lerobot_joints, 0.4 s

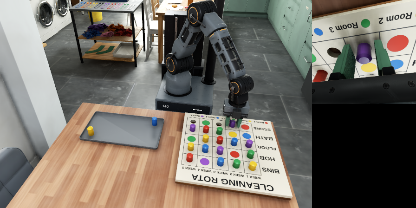R joints -43 20 114 0 46 41, 360 279 976, 0 0 -100, -3 100 0, 36. Torso joints 525. Base. Camera 1215 131 1665, -79 -18 -59, -21 98 -1
{"j1.pos": -42.9, "j2.pos": 20.1, "j3.pos": 113.5, "j4.pos": 0.1, "j5.pos": 46.5, "j6.pos": 41.2, "grip.pos": 38, "t1.pos": 524.6, "forward.pos": 0.0, "left.pos": 0.0, "turn_left.pos": 0.0}

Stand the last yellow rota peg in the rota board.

{"j1.pos": -42.9, "j2.pos": 18.7, "j3.pos": 113.1, "j4.pos": 0.1, "j5.pos": 48.3, "j6.pos": 41.3, "grip.pos": 40, "t1.pos": 524.7, "forward.pos": 0.0, "left.pos": 0.0, "turn_left.pos": 0.0}
